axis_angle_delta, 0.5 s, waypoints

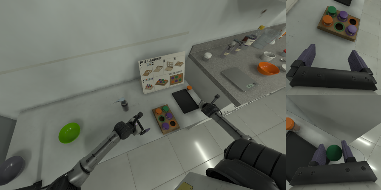R 204 -669 52, 27 -66 -70, -92 -38 0, 45. L 370 -164 110, -8 -76 -64, -99 10 0, 94. Base. Camera 215 -42 788, 42 -32 -85, -61 -79 0

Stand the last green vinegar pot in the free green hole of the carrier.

right position: 0.0 0.0 1.9; gripper: 3.7
left position: 0.0 0.0 0.0
base: 0.0 0.0 0.0
